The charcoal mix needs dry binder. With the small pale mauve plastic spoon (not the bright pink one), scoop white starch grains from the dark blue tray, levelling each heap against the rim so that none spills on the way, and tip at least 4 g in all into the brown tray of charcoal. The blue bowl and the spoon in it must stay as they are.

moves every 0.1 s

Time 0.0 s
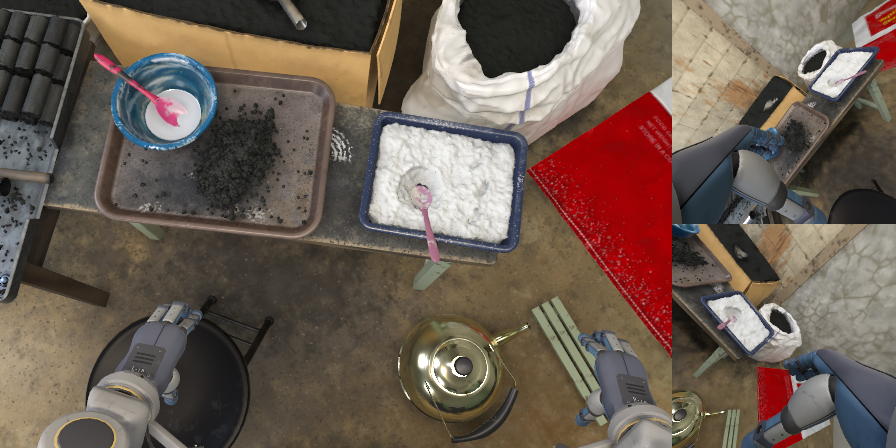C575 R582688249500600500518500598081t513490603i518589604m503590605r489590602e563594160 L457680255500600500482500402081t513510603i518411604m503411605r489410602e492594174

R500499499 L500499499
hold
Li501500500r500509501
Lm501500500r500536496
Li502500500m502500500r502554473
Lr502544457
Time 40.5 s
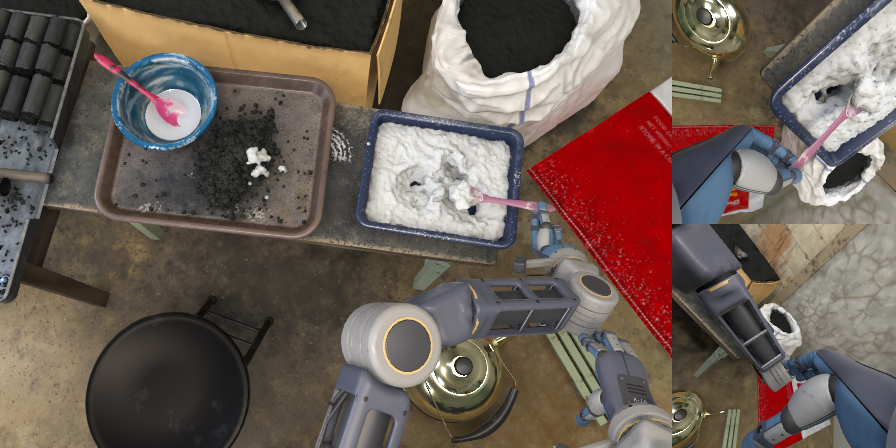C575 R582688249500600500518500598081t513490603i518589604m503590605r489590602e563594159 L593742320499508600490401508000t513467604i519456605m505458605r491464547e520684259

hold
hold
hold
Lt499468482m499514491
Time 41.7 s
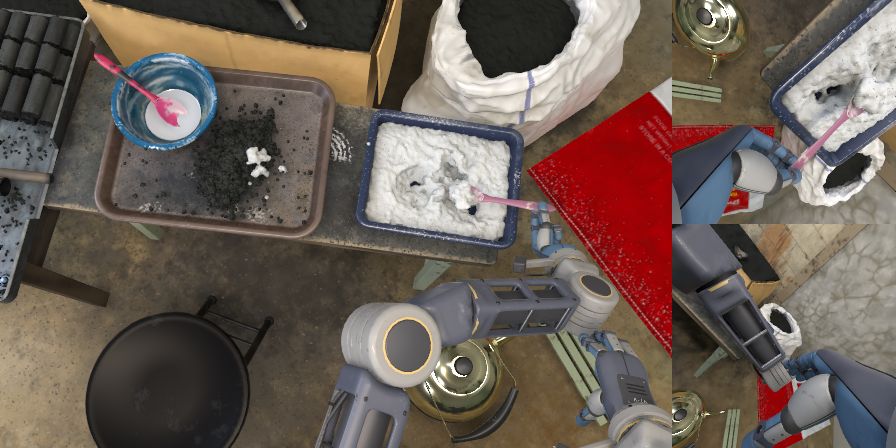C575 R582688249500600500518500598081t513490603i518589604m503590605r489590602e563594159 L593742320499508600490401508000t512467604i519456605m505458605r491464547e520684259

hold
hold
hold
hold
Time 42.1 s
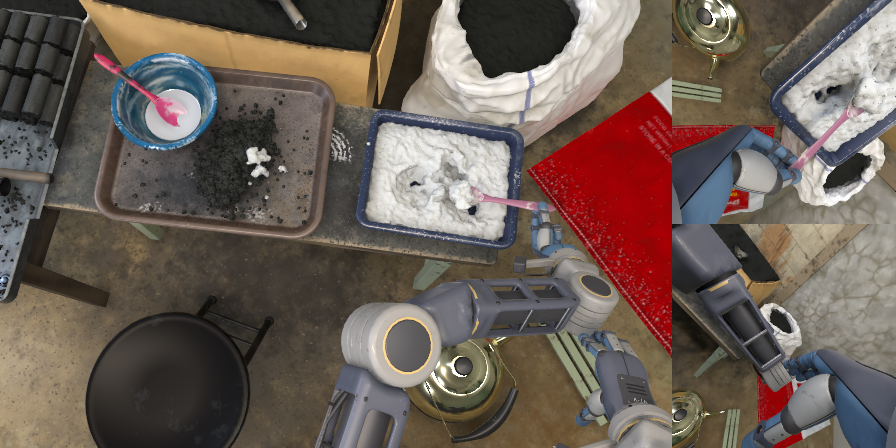C575 R582688249500600500518500598081t513490603i518589604m503590605r489590602e563594159 L593742320499508600490401508000t512467604i519456605m505458605r491464547e520684259

hold
hold
hold
hold
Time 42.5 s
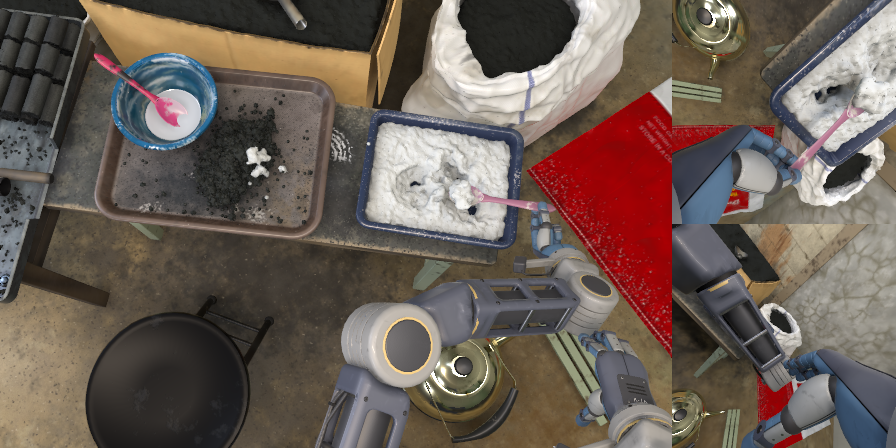C575 R582688249500600500518500598081t513490603i518589604m503590605r489590602e563594159 L593742320499508600490401508000t512467604i519456605m505458605r491464547e520684259

hold
hold
hold
hold
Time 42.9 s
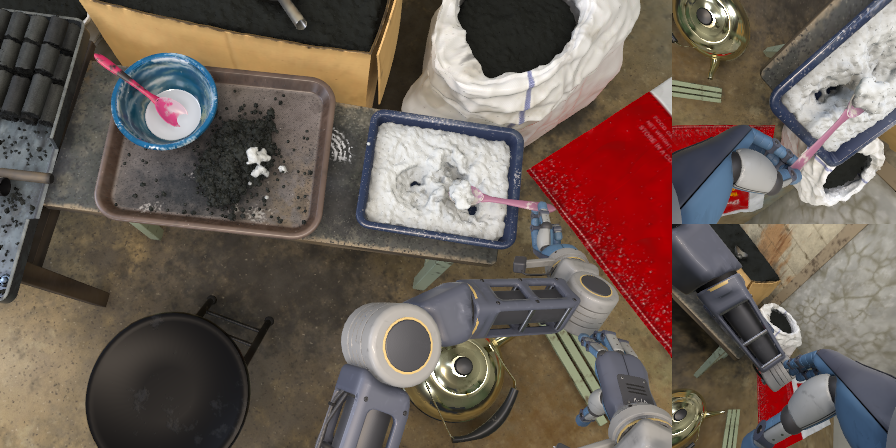C575 R582688249500600500518500598081t513490603i518589604m503590605r489590602e563594159 L593742320499508600490401508000t512467604i519456605m505458605r491464547e520684259

hold
hold
hold
hold
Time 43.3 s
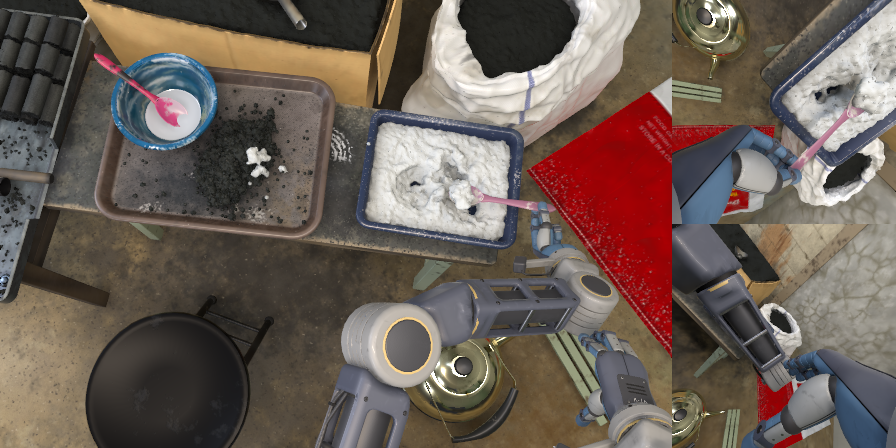C575 R582688249500600500518500598081t513490603i518589604m503590605r489590602e563594159 L593742320499508600490401508000t512467604i519456605m505458605r491464547e520684259

hold
hold
hold
hold
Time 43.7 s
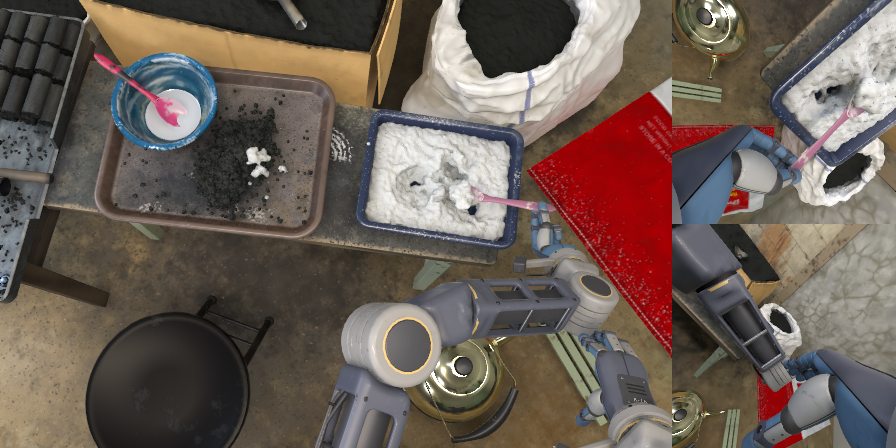C575 R582688249500600500518500598081t513490603i518589604m503590605r489590602e563594159 L593742320499508600490401508000t512467604i519456605m505458605r491464547e520684259

hold
hold
hold
hold
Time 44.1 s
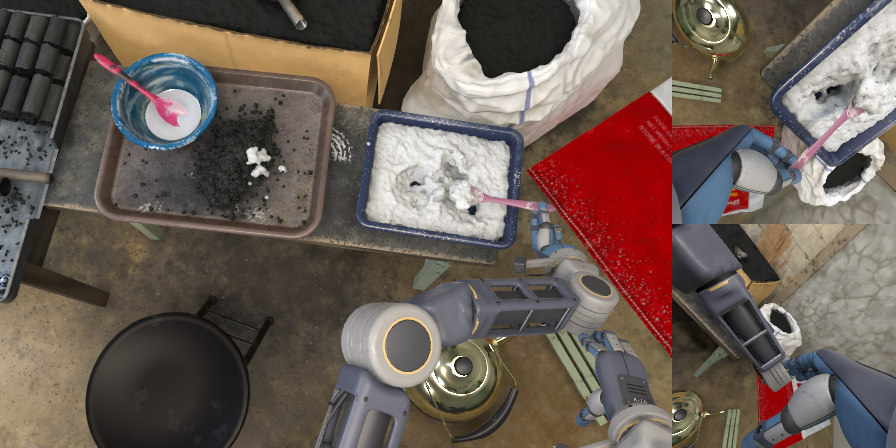C575 R582688249500600500518500598081t513490603i518589604m503590605r489590602e563594159 L593742320499508600490401508000t512467604i519456605m505458605r491464547e520684259

hold
hold
hold
hold
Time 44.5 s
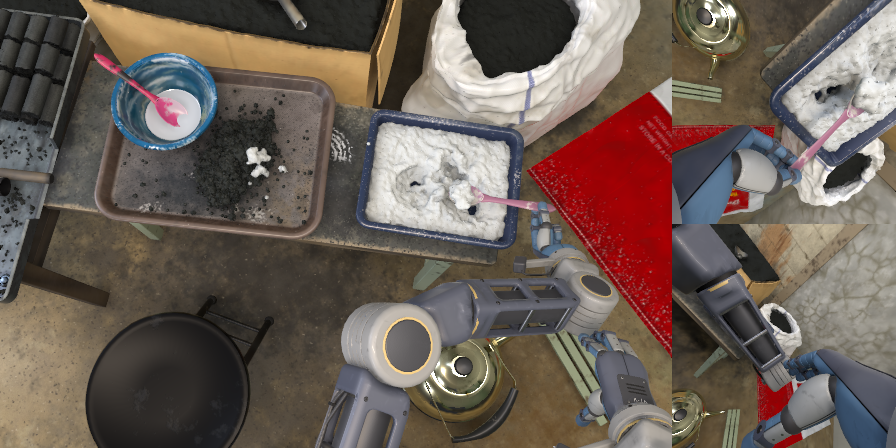C575 R582688249500600500518500598081t513490603i518589604m503590605r489590602e563594159 L593742320499508600490401508000t512467604i519456605m505458605r491464547e520684259

hold
hold
hold
hold
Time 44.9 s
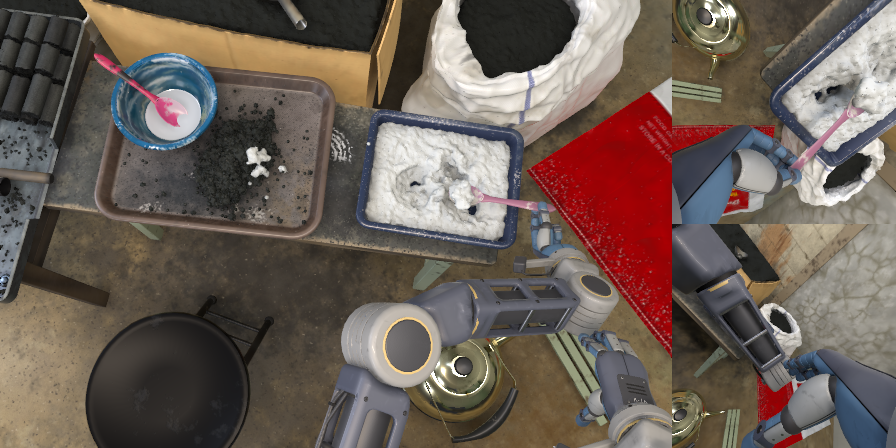C575 R582688249500600500518500598081t513490603i518589604m503590605r489590602e563594159 L593742320499508600490401508000t512467604i519456605m505458605r491464547e520684259

hold
hold
hold
hold
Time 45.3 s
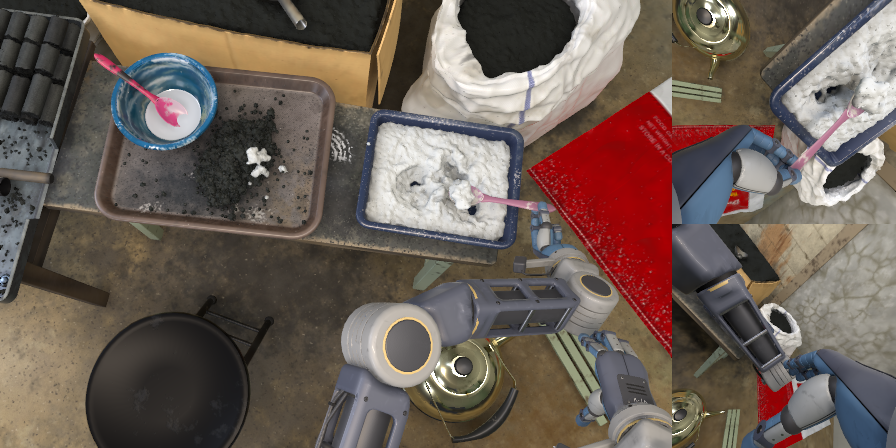C575 R582688249500600500518500598081t513490603i518589604m503590605r489590602e563594159 L593742320499508600490401508000t512467604i519456605m505458605r491464547e520684259

hold
hold
hold
hold
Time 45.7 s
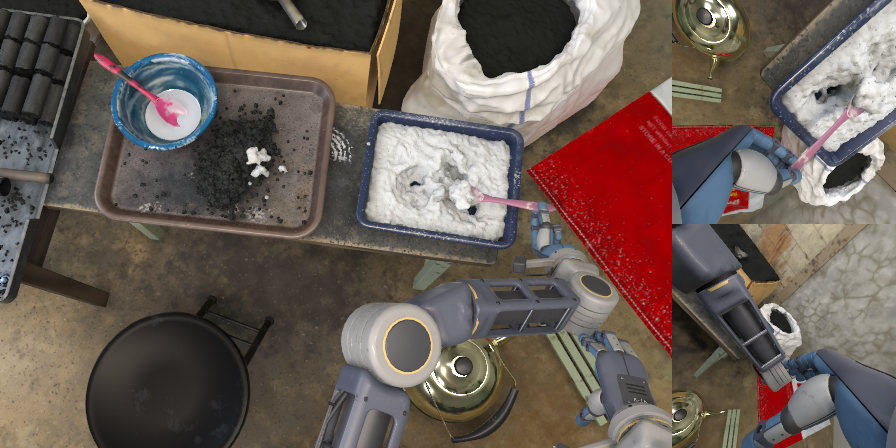C575 R582688249500600500518500598081t513490603i518589604m503590605r489590602e563594159 L593742320499508600490401508000t512467604i519456605m505458605r491464547e520684259

hold
hold
hold
hold
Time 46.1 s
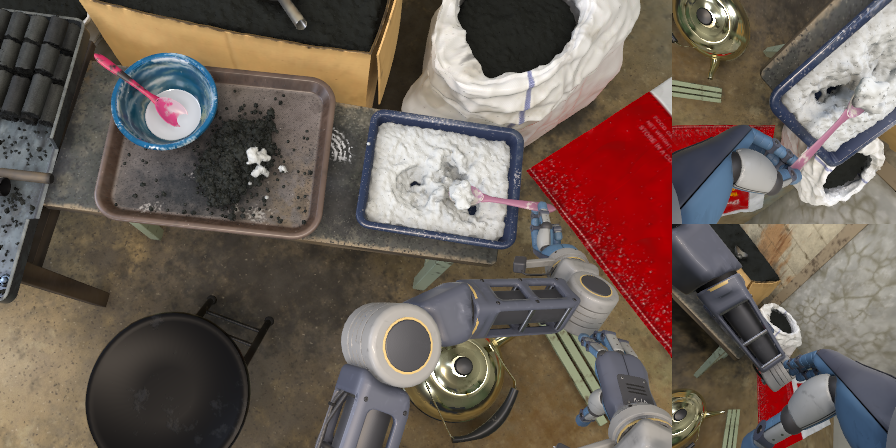C575 R582688249500600500518500598081t513490603i518589604m503590605r489590602e563594159 L593742320499508600490401508000t512467604i519456605m505458605r491464547e520684259

hold
hold
hold
hold
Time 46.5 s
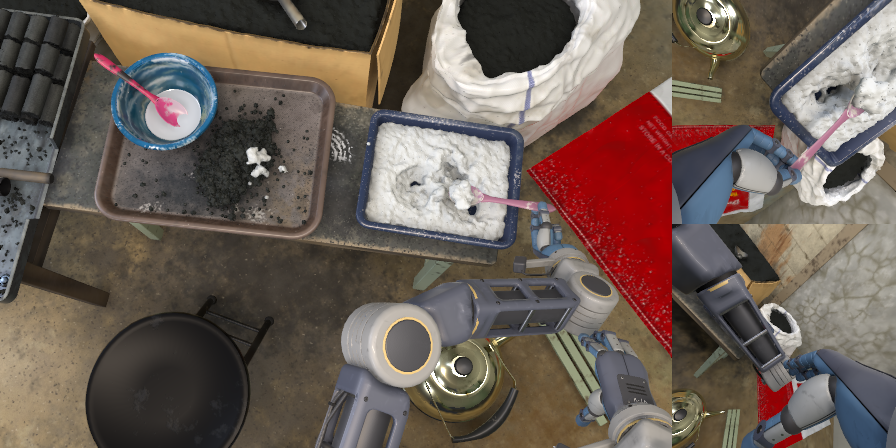C575 R582688249500600500518500598081t513490603i518589604m503590605r489590602e563594159 L593742320499508600490401508000t512467604i519456605m505458605r491464547e520684259

hold
hold
hold
hold
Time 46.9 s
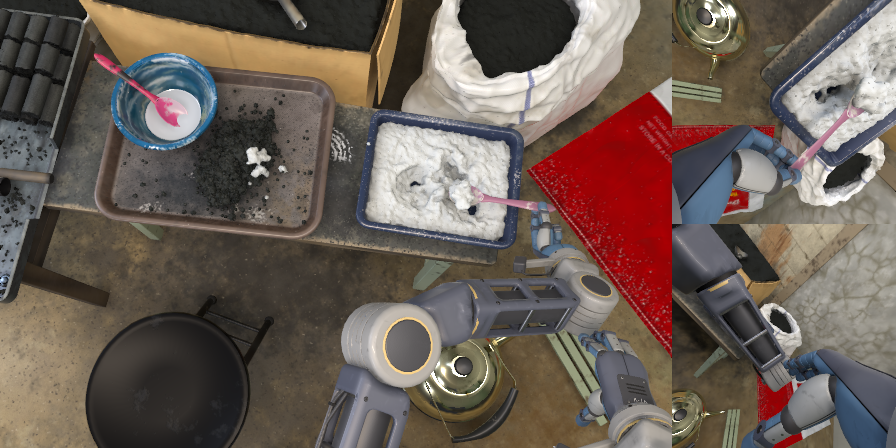C575 R582688249500600500518500598081t513490603i518589604m503590605r489590602e563594159 L593742320499508600490401508000t512467604i519456605m505458605r491464547e520684259

hold
Lt501468482i496517491
hold
hold
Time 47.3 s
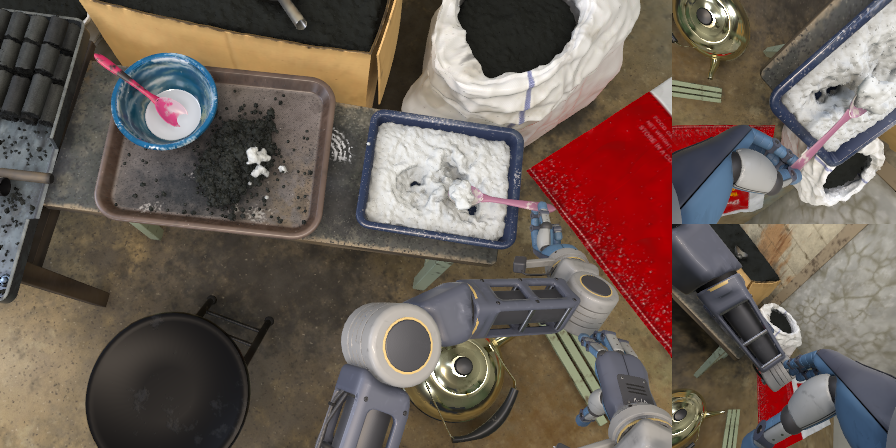C575 R582688249500600500518500598081t513490603i518589604m503590605r489590602e563594159 L593742320499508600490401508000t512467604i520456605m505458605r491464547e520684259

hold
hold
hold
hold
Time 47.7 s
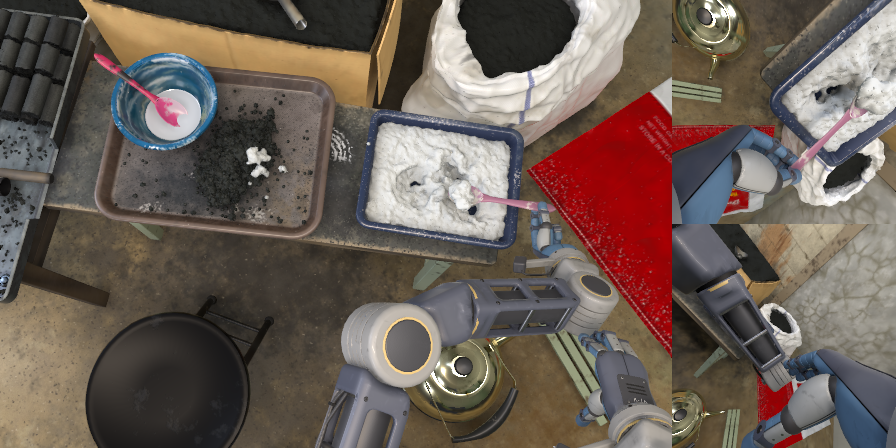C575 R582688249500600500518500598081t513490603i518589604m503590605r489590602e563594159 L593742320499508600490401508000t512467604i520456605m505458605r491464547e520684259

L491499500500502499500
L481500501501503498500t500473486i497513493m499512493
L468499503502505496500t499476488i497512494m499510494
L461499502502507494500t498478490i498511495m499509495
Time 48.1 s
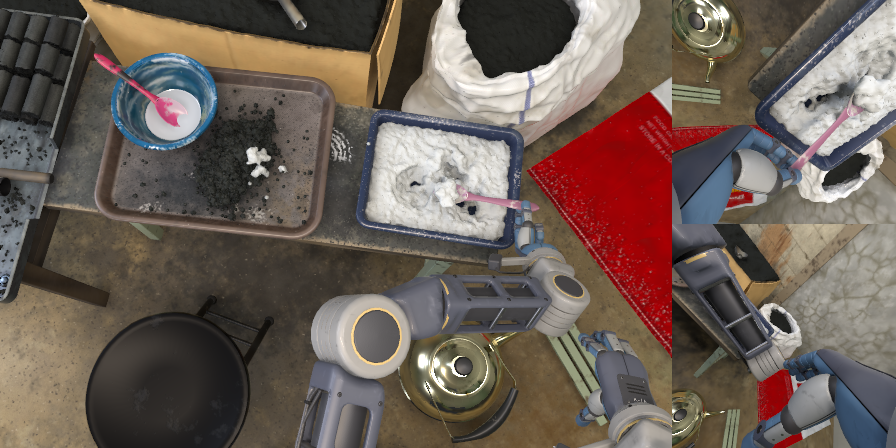C575 R582688249500600500518500598081t513490603i518589604m503590605r489590602e563594159 L586742321503507600487401507000t512467604i519456605m506458605r491464547e510682262

L455499503501507492500t498480491m498508495
L455499503501506491500t498481492i497509496e438500502
L455498505501504489500t499482493i497507497m500508496
L458498505500503488500
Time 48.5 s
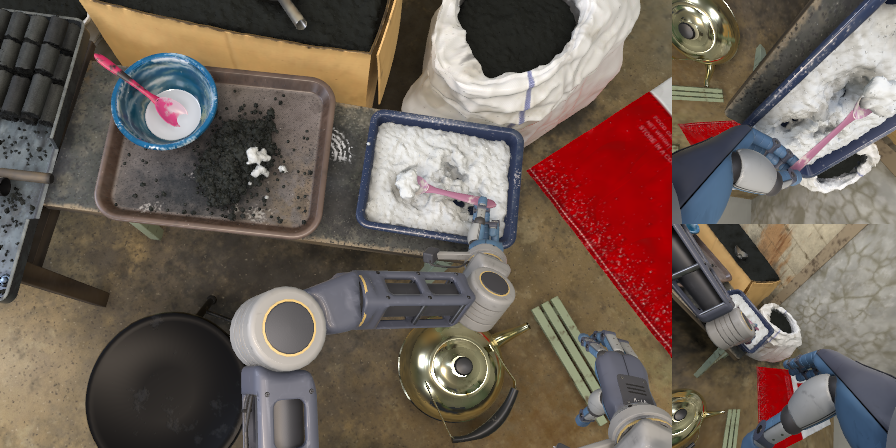C575 R582688249500600500518500598081t513490603i518589604m503590605r489590602e563595159 L565741323513504599473404507000t511468605i519456605m504457605r491464547e485681263

L463497505499502487500t499483493
L469497504498500487500i499508496
L475495504499500489500
L480494503499500491500m501507496
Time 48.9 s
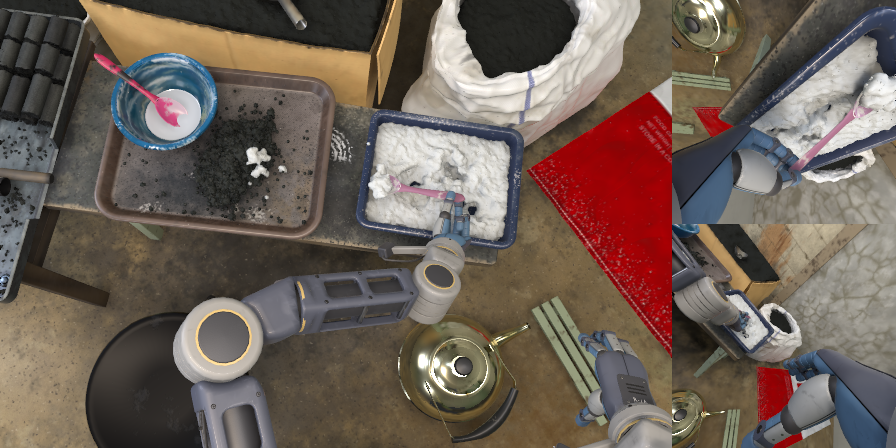C575 R582688249500600500518500598081t513490603i518589604m503590605r489590602e563595159 L553740324515504599458410509000t511468605i520456604m504457605r491464547e466684259

L485494502499500494500i498507497
L489494501500500496500
L495494501500500499500
L502495500500500502500
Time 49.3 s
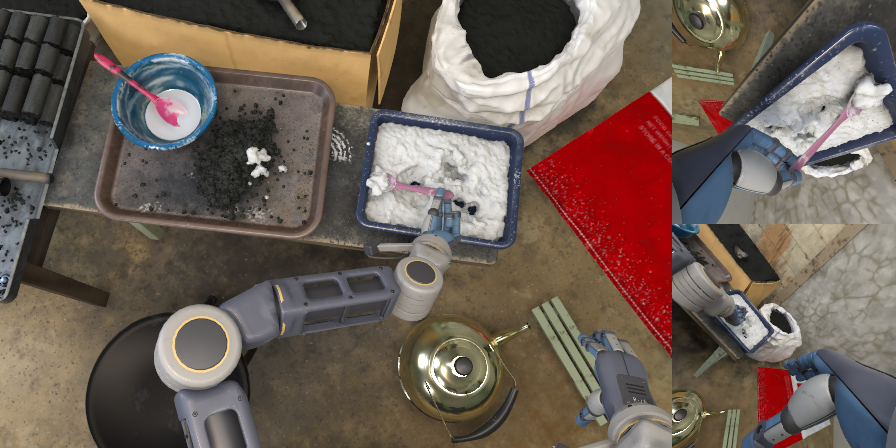C575 R582688249500600500518500598081t513490603i518589604m503590605r489590602e563595159 L549738325515504599452413510000t512468605i520455605m506457605r491464547e460684257

L511498498501500505500
L516502496502500508500
L518503496502500513500
L515500497503500517500
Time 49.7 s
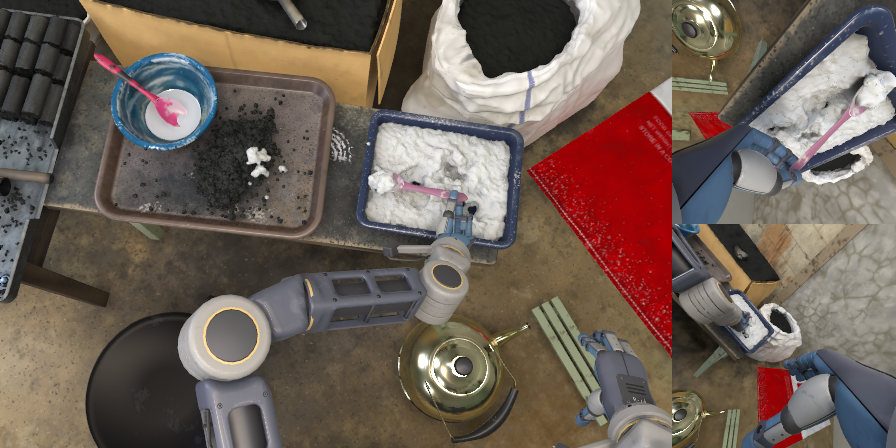C575 R582688249500600500518500598081t513490603i518589604m503590605r489590602e563595159 L555739324515503599466406508000t512468605i520455605m506457605r491464547e469681259

L507495499503500518500
L496490502503499517500
L477491506501497512500
L461494509500495507500
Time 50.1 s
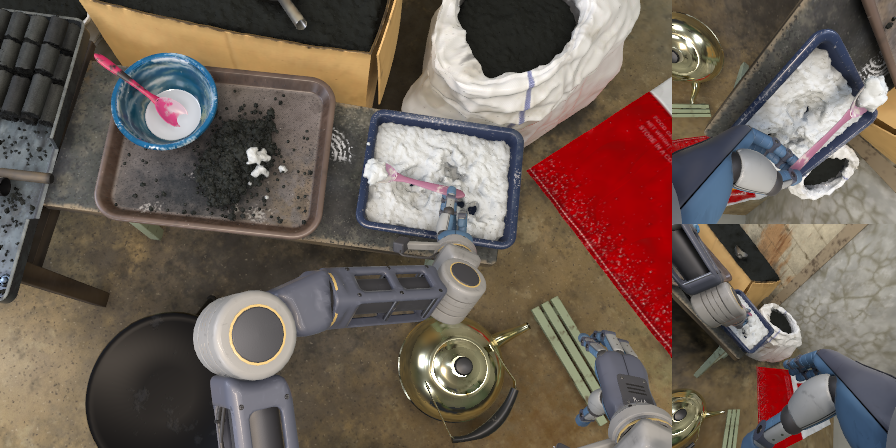C575 R582688249500600500518500598081t513490603i518589604m503590605r489590602e563595159 L549736326511504599486401505000t512468605i520455605m506457605r491464547e476672260

L450496511500493503500t500483494
L449496512499493501500e466495490
L447494513499493497500e463497488
L448491512499494493500
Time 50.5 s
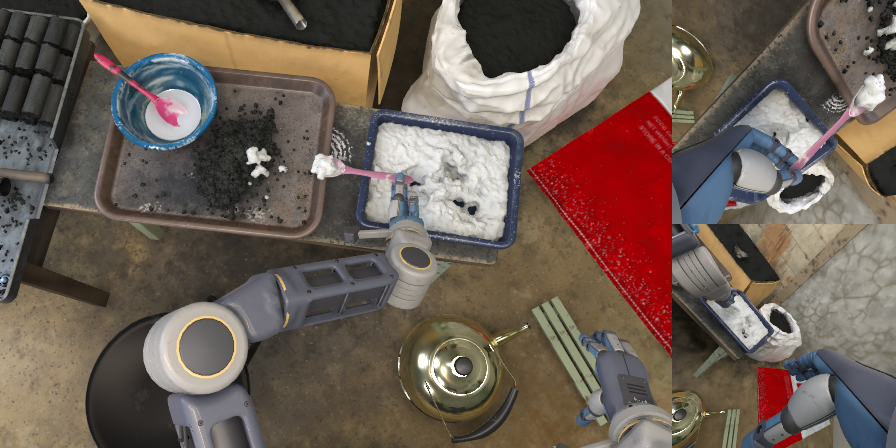C575 R582688249500600500518500598081t513490603i518589604m503590605r489590602e563594160 L530735330503505600486401505000t512468605i520455605m506457605r491464547e463669256

L450486511498495489500
L452482511497495485500
L457480509497496483500
L463480506498497482500
